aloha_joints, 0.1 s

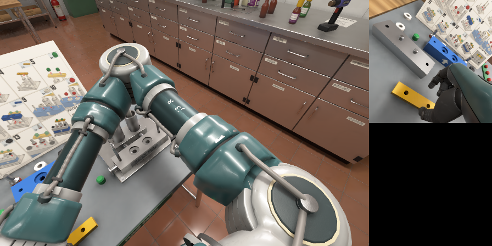R joints 94 10 -99 134 57 -102 124, 342 83 906, -1 1 -100, 100 -1 -1, 26, tips 15 19 125, 15 75 125, 6 44 75, -10 40 66, -21 39 60. Torso joints 628. Base. Head -47 49. Camera 107 -58 1347, 45 -48 -75, -73 -69 0
[1.644, 0.177, -1.721, 2.346, 0.994, -1.783, 2.160, 0.27, 0.015, 0.019, 0.125, 0.015, 0.075, 0.125, 0.006, 0.044, 0.075, -0.010, 0.040, 0.066, -0.021, 0.039, 0.060, 0.628, 0.000, 0.000, 0.000, -0.814, 0.847]

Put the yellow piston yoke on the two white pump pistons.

[1.636, 0.159, -1.722, 2.339, 0.996, -1.791, 2.170, 0.27, 0.015, 0.019, 0.125, 0.015, 0.075, 0.125, 0.006, 0.044, 0.075, -0.010, 0.040, 0.067, -0.021, 0.039, 0.059, 0.628, 0.000, 0.000, 0.000, -0.815, 0.847]
